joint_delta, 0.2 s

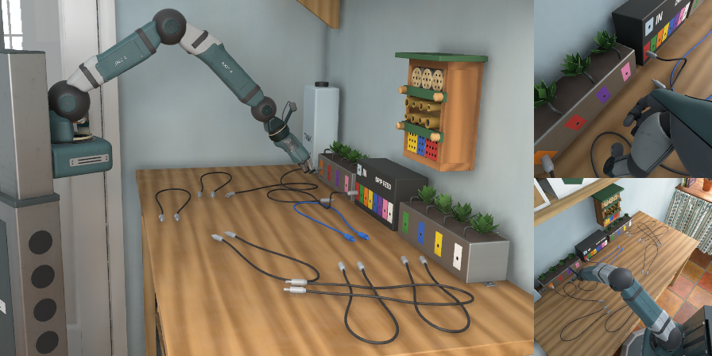R joints 28 48 89 9 90, 686 -298 78, 68 32 -66, -8 -86 -50, 18, tips 17 23 107, 17 69 108, 6 43 74. Torso joints 649. Base. Camera -735 -1617 479, 67 71 -22, 73 -69 2

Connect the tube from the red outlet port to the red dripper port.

R550503525424348497t500505498i501495498m500500500 B500500500
